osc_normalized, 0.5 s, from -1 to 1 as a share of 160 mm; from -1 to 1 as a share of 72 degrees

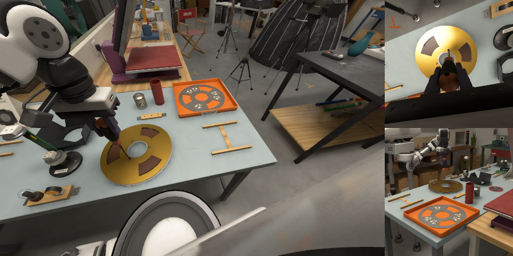R 532 106 183, 1 1 -100, 27 96 1, 31. Base. Camera 242 -28 454, 61 -23 -76, -36 -93 0

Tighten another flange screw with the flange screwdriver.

[0.001, 0.002, 0.066, -0.004, -0.005, 0.180, 0.60, 0.000, 0.000, 0.000]
